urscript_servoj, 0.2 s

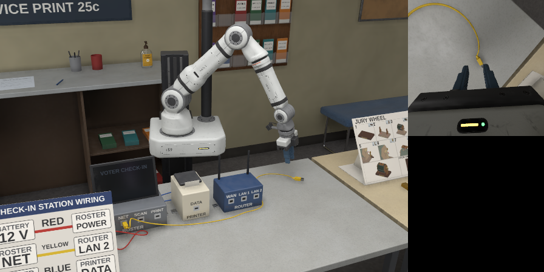R joints -66 38 113 23 20 -2, 246 490 112, -6 21 -98, -72 67 18, 30. Torso joints 576. Base. Camera 1823 -50 920, -91 9 -40, 10 100 1
servoj([-1.1500, 0.6658, 1.9792, 0.4012, 0.3564, -0.0309])
rq_move(187)
set_torso([0.576])
set_base([0.000, 0.000, 0.0000])

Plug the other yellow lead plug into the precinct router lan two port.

servoj([-1.1672, 0.7636, 1.9452, 0.5567, 0.2928, -0.1425])
